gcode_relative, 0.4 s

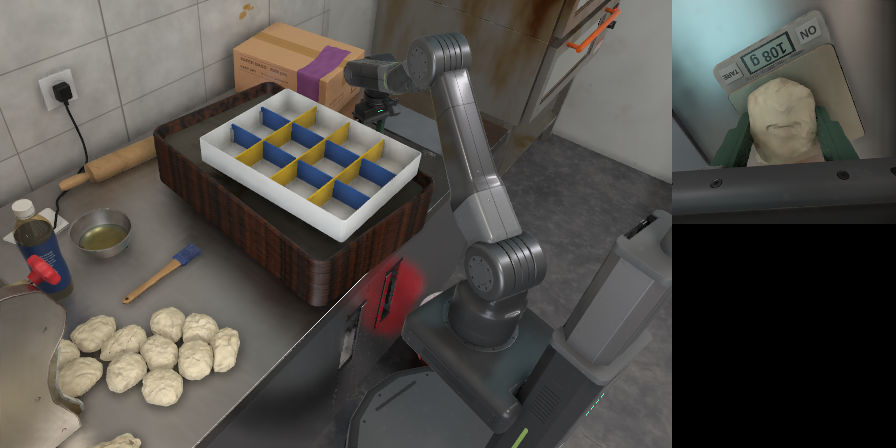R 684 -202 833, 0 0 -100, 1 100 0, 54. Base. Camera -266 757 1766, 53 -48 -69, -61 -79 8

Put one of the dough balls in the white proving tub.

G91 G1 X2.2 Y9.7 Z72.3 A0.1 B0.1 C-1.8 S53.1
